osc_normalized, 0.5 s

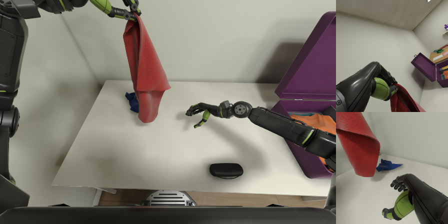R 458 -121 155, -26 64 -72, 93 37 0, 64, tips 15 7 124, 21 86 126, 4 86 125, -13 86 122, -28 89 109. L 491 83 583, 34 -68 -65, -31 57 -76, 0, tips 16 -35 124, 21 -48 125, 3 -48 125, -12 -47 122, -28 -49 109. Base. Head 0 52. Camera 99 0 676, 61 0 -79, 0 -100 0

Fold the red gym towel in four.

[0.000, 0.000, 0.000, 0.000, 0.000, 0.000, -0.33, 0.000, 0.000, 0.000, 0.000, 0.000, 0.000, 0.000, 0.000, 0.000, 0.000, 0.000, 0.000, 0.000, 0.000, 0.000, 0.000, 0.000, 0.000, 0.000, 0.000, 0.000, 1.00, 0.000, 0.000, 0.000, 0.000, 0.000, 0.000, 0.000, 0.000, 0.000, 0.000, 0.000, 0.000, 0.000, 0.000, 0.000, 0.000, 0.000, 0.000, 0.000, 0.000]
